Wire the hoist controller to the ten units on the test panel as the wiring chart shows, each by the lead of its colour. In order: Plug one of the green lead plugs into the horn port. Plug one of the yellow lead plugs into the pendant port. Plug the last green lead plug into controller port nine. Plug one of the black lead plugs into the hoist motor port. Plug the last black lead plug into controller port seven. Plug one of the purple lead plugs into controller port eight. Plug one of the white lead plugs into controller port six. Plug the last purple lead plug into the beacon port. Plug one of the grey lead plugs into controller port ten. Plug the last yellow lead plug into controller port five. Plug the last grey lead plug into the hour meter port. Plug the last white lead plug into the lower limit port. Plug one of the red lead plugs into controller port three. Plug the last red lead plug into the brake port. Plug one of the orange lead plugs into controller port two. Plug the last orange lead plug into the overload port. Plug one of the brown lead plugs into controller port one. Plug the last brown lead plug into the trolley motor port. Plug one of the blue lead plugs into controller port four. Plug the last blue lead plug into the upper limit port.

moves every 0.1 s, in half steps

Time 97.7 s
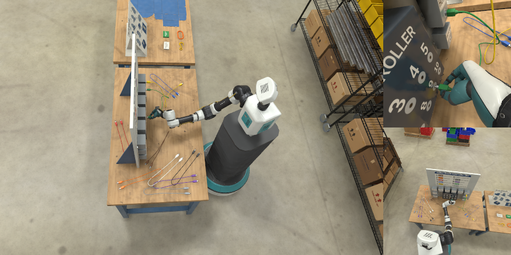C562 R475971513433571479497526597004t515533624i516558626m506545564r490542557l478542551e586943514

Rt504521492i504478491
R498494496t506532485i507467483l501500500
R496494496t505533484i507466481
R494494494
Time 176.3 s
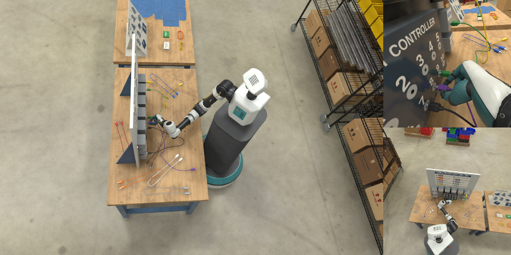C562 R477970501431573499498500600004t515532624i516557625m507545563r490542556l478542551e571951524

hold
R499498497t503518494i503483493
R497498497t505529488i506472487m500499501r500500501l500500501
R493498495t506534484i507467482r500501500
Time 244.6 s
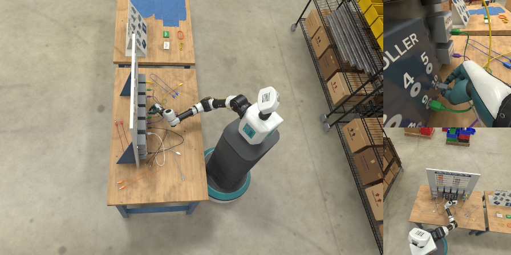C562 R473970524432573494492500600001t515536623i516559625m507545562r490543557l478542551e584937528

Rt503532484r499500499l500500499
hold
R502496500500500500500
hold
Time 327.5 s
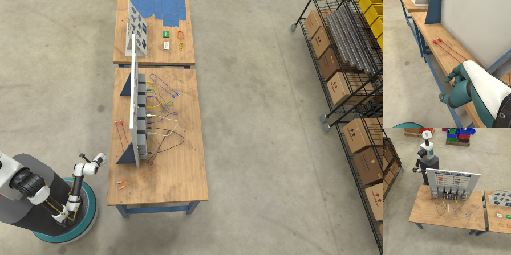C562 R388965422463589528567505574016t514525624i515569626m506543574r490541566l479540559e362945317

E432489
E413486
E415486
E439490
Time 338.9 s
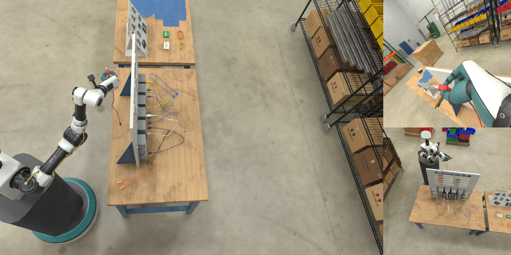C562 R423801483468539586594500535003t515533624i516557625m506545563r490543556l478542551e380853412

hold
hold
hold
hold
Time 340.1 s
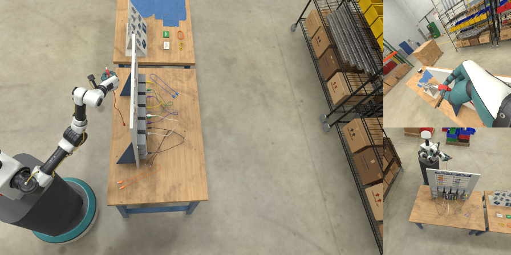C562 R423801483468539586594500535003t515533624i516557625m506545563r490543556l478542551e380853412

hold
hold
hold
hold
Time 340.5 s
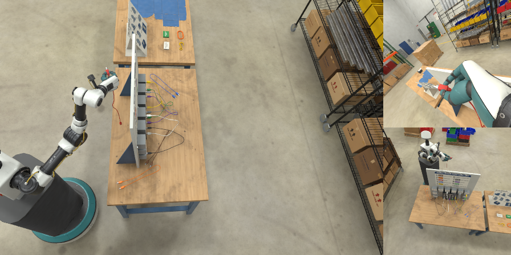C562 R423801483468539586594500535003t515533624i516557625m506545563r490543556l478542551e380853412

hold
hold
hold
R483500487500506500500
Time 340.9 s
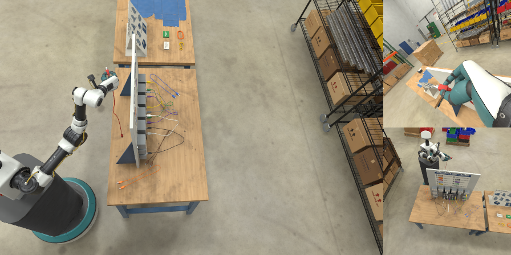C562 R423801483468539586594500535003t515533624i516557625m506545563r490543556l478542551e380853412

R469506476500514500500
R457510468501522498500
R451512465501524498500
R445514459500528500500
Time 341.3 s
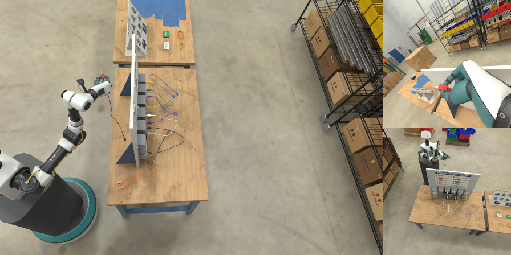C562 R417804477480539590598499522003t515533624i516557625m506545563r490543556l478542551e376861417

R442516454500530500500
R442516454500530500500
R445514457498528499500
R450514462498526501500
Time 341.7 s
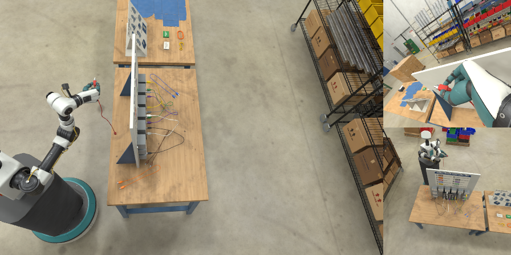C562 R405808467502539592600500498003t515533624i516557625m506545563r490543556l478542551e364868423

R457512466500522500500
R463510474500518500500
R473506478498514500500
R483502487498508499500
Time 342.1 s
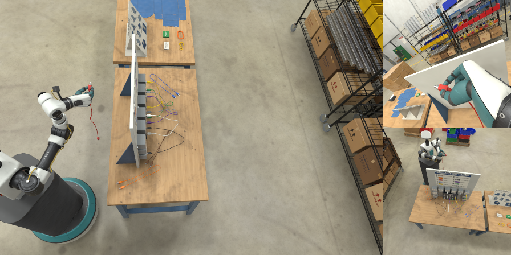C562 R400811462513539591599500486003t515533624i516557625m506545563r490543556l478542551e355870427

hold
hold
R496496499
hold
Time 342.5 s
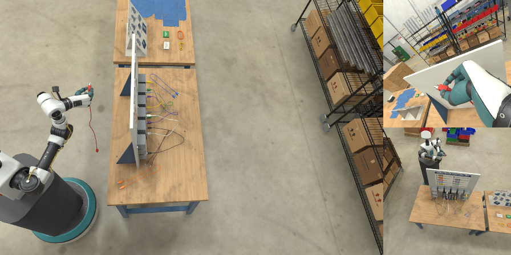C562 R400811461513539591599500486003t515533624i516557625m506545563r490543556l478542551e354871427

hold
hold
B498498504
B494496509
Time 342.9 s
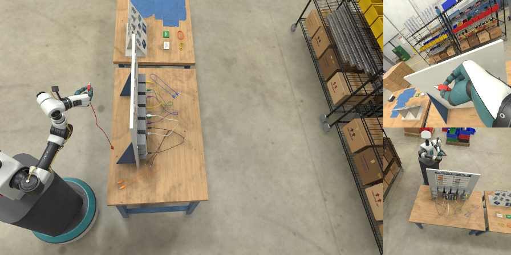C562 R399811462512539591599500487003t515533624i516557625m506545563r490543556l478542551e354870427

B490494514
R496494493 B487492518
B484489523
B480486528
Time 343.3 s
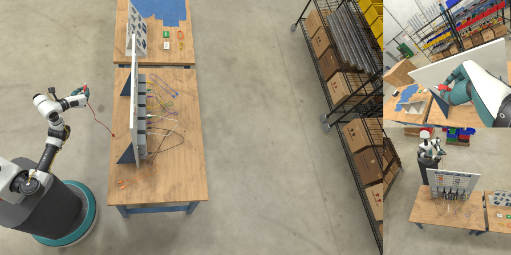C562 R393811461507539592600500493003t515533624i516557625m506545563r490543556l478542551e351870424

B477484533
B474482538
B472480542
B469478546
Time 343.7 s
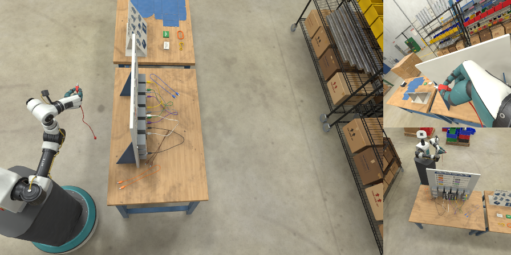C562 R383811458496539592600500504003t515533624i516557625m506545563r490543556l478542551e346870417

B467476549
B464474553
B462472557
B460471560
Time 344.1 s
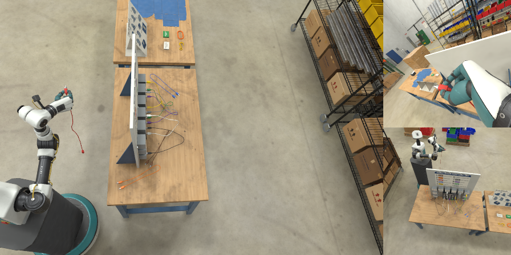C562 R372811454484539591598500518003t515533624i516557625m506545563r490543556l478542551e340870407

B458469562
B456468564
B456467567
B455466569
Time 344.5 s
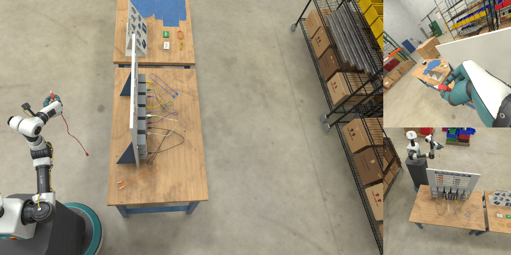C562 R355811444464539585592500539003t515533624i516557626m506545563r490543556l478542551e335870393

B454465569
B453465570
B452464572
B451464573
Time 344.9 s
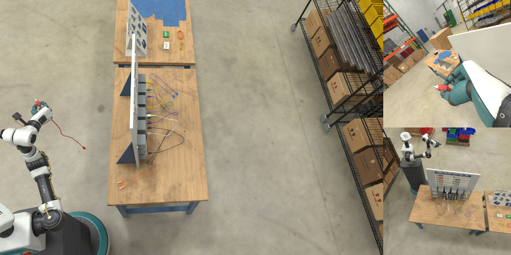C562 R342811432447539575582500557003t515533624i516557626m506545563r490543556l478542551e333871378

B452464571
B453464571
B453465571
B453465571
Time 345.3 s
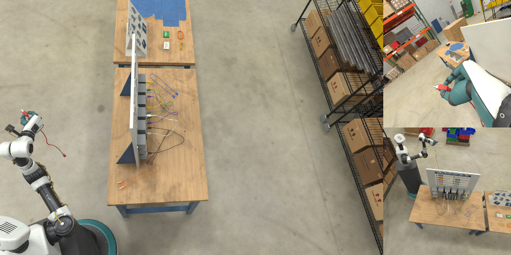C562 R332811416432539563568500573003t515533624i516557626m506545563r490543556l478542551e334871361

B455466568
B455466567
B456468565
Rt502523491i505475488 B459470561
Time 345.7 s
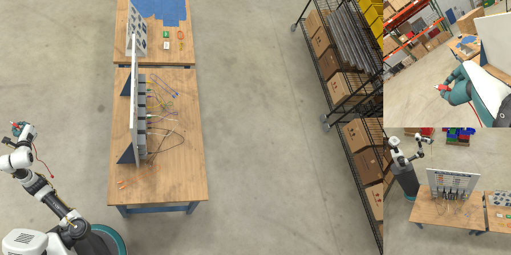C562 R326811400421539548552500585003t515533624i516557626m506545563r490543556l478542551e338871347

B461471558
B462472557
B464474554
B467476549
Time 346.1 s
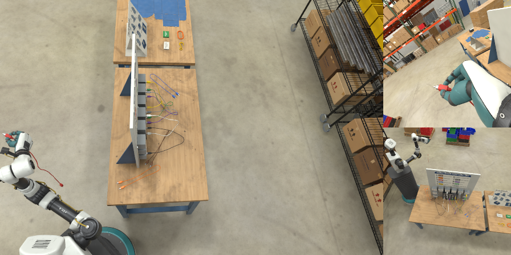C562 R322811386415539535538500593003t515533624i516557625m506545563r490543556l478542551e344871335

B469478545
B472480541
B475482537
B478485532
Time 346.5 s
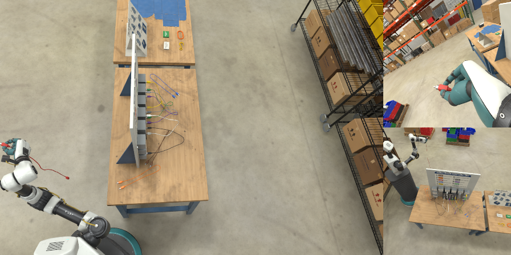C562 R321811377411539525527500596003t515533624i516557625m506545563r490543556l478542551e349870327

B481487528
B484489523
B488492518
B491494513
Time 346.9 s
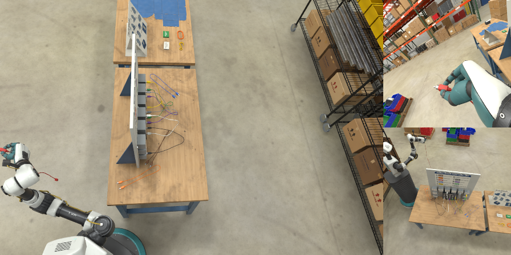C562 R322811370410539519520500598003t515533624i516557625m506545563r490543556l478542551e352870323

B495496508
hold
B498499500
B495497499
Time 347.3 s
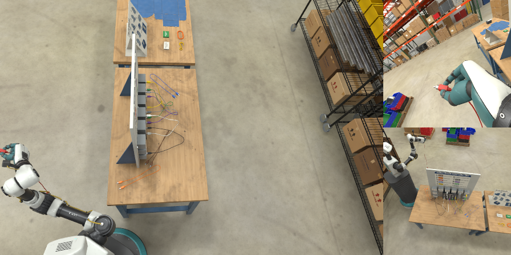C562 R321811370410539518519500598003t515533624i516557625m506545563r490543556l478542551e353870322

B492494499
B489492499
B486490499
B483487499
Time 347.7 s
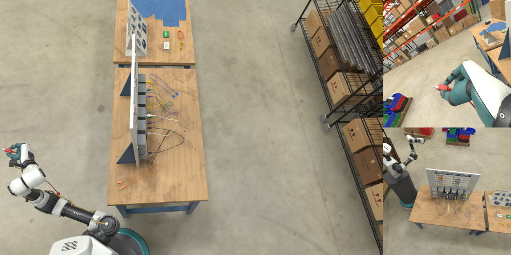C562 R329811370410539518519500598003t515533624i516557625m506545563r490543556l478542551e359870323

B480485499
B478483499
B475481499
B472479498
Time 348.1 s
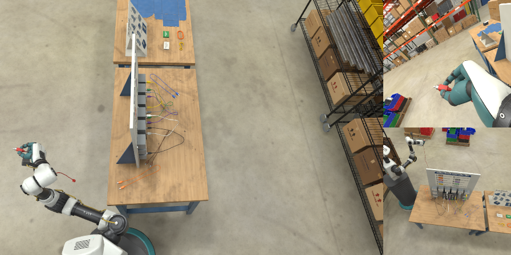C562 R339811372410539518520500598003t515533624i516557625m506545563r490543556l478542551e371870325

B469478498
B467476498
B465474498
B463472497
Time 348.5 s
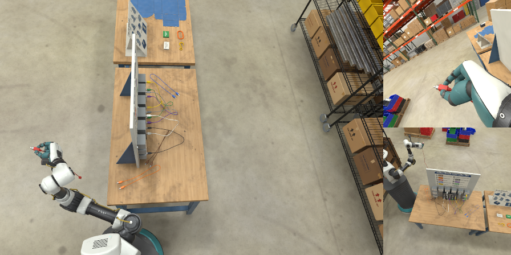C562 R360811374410539519520500598003t515533624i516557625m506545563r490543556l478542551e389870326

B461471497
B459470498
B458469498
B457467497
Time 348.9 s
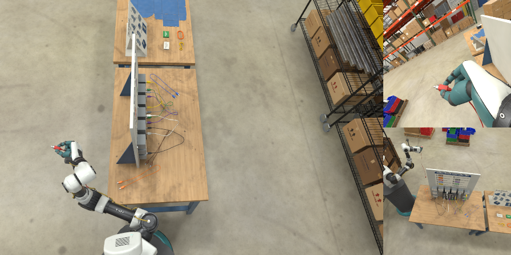C562 R383811376410539520521500598003t515533624i516557625m506545563r490543556l478542551e410870328

B456467497
B454466497
B453466497
B453465497
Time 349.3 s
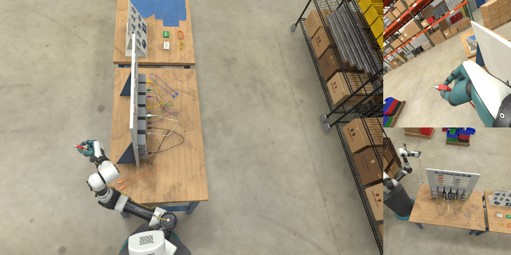C562 R408811379410539520522500598003t515533624i516557625m506545563r490543556l478542551e435870330

B454465497
B453465497
Rt504523491 B454466497
B455466497
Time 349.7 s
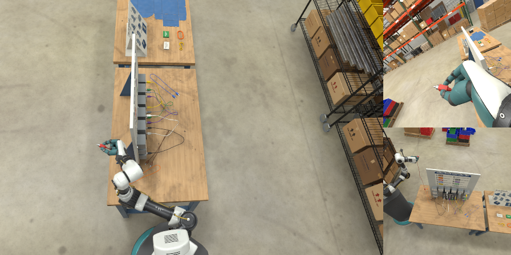C562 R433811381410539521523500597003t515533624i516557625m506545563r490543556l478542551e460870332

B455466497
B456468497
B457469497
B457468498
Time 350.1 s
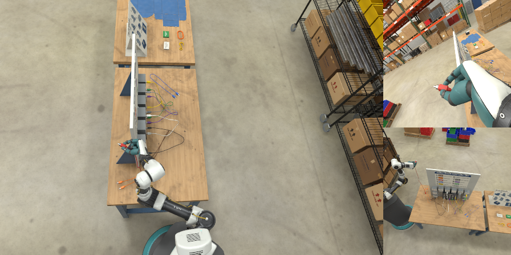C562 R458811383411539522524500597003t515533624i516557625m506545563r490543556l478542551e485870334

B460470498
B461471498
B463473497
B465474498
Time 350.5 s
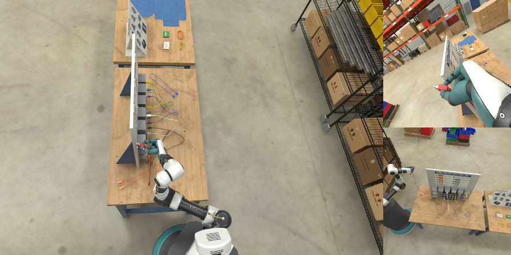C562 R479811384411539523524500597003t515533624i516557625m506545563r490543556l478542551e506870335

B467475498
B470477498
B473479498
B474481498
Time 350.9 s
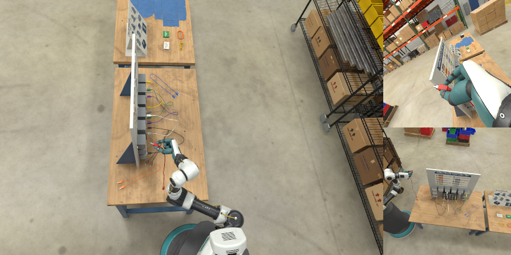C562 R496811385411539523525500597003t515533624i516557625m506545563r490543556l478542551e523870336

B477483499
B480486499
B483487499
B486490499
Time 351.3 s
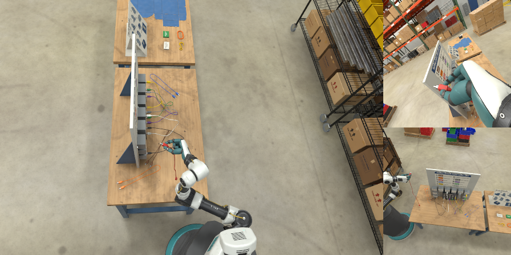C562 R505811385411539523525500597003t515533624i516557625m506545563r490543556l478542551e534870336

B490492499
B493494499
B495496500
hold
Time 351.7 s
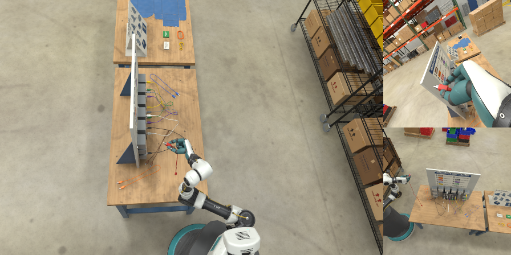C562 R510811386411539523525500597003t515533624i516557625m506545563r490543556l478542551e539870337

B498499504
B495496511
B491492518
B488489525
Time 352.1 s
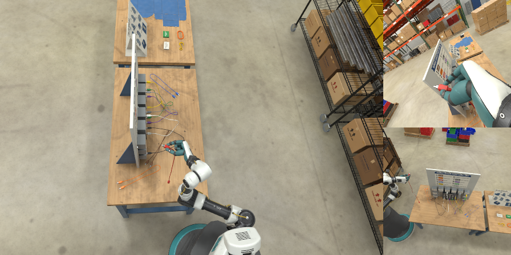C562 R508811383410539520522500598003t515533624i516557625m506545563r490543556l478542551e539870336

B485486532
B482483539
B479480544
B476477550
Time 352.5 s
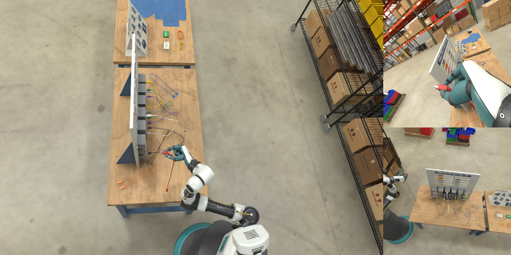C562 R506811374408539509510500600003t515533624i516557625m506545563r490543556l478542551e542870331

B473475556
B471472562
B469470566
B467468571
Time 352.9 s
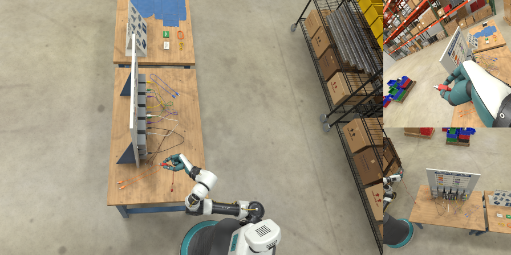C562 R505811359408539492491500600003t515533624i516557625m506545563r490543556l478542551e548870324

B466466574
B465464577
B463463580
B462462584
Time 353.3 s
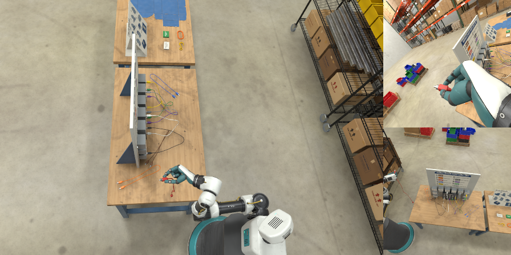C562 R507811341413539471468500595003t515533624i516557625m506545563r490543556l478542551e557870317

B461461585
B461461585
B460460587
B461460585
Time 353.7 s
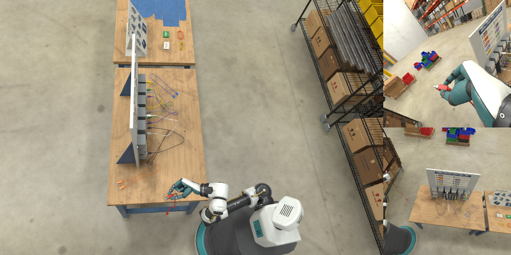C562 R514811322423539450446500584003t515533624i516557625m506545563r490543556l478542551e568870311

B461460584
B462461584
B463463581
B464464579
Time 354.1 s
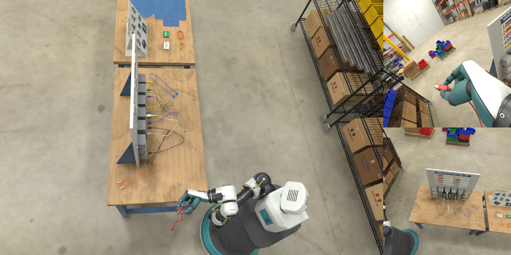C562 R525811307437539433427500568003t515533624i516557625m506545563r490543556l478542551e580871309

B465465576
B466466573
B468469568
B470471565
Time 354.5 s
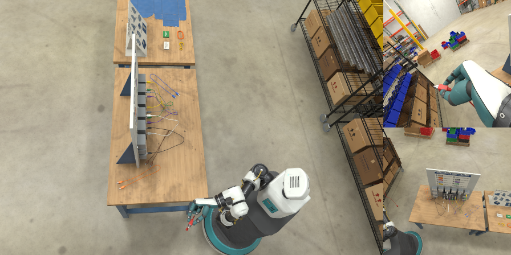C562 R538811295453539421414500551003t515533624i516557625m506545563r490543556l478542551e591871309

B472473560
B474475555
B477478549
B480481543
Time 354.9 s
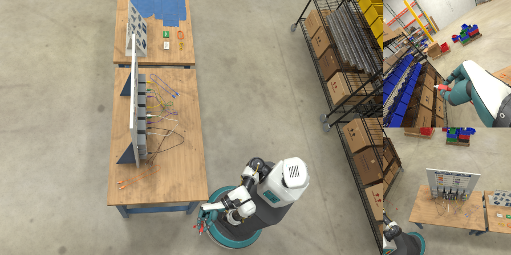C562 R548811289466539414407500537003t515533624i516557625m506545563r490543556l478542551e600870311

B483484537
B485486531
B488490523
B492493516
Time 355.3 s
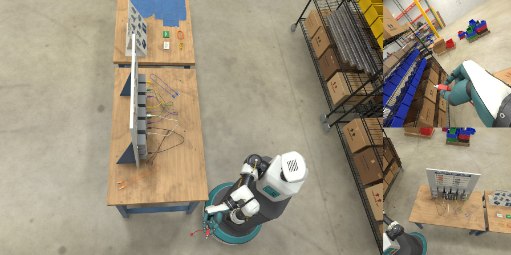C562 R554811286474539412404500529003t515533624i516557625m506545563r490543556l478542551e604870313

B496496509
hold
hold
hold
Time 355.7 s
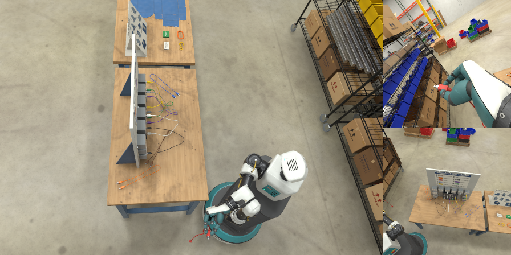C562 R555811285474539412404500528003t515533624i516557625m506545563r490543556l478542551e605870313

hold
hold
hold
hold
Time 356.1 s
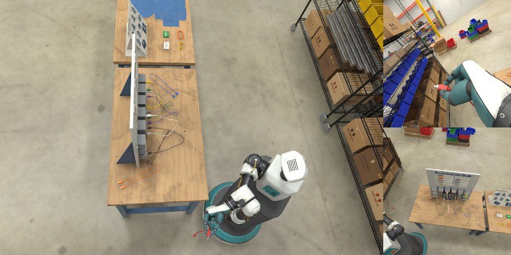C562 R555811286474539411404500528003t515533624i516557625m506545563r490543556l478542551e604870313

B499499500
B496496500
B492493500
B489490499
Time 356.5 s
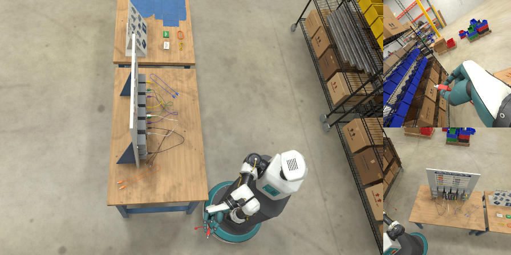C562 R555811288474539412404500528003t515533624i516557625m506545563r490543556l478542551e604870315

B485487499
B481483499
B478480499
B475477498
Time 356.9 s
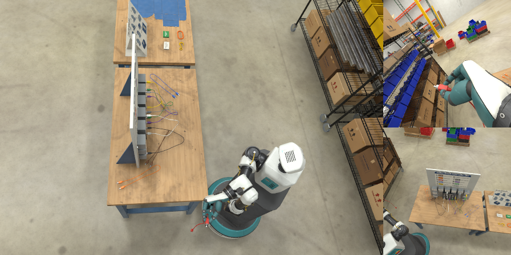C562 R553811300474539412404500528003t515533624i516557625m506545563r490543556l478542551e603870326

B472475498
B470473498
B468471498
B465468498
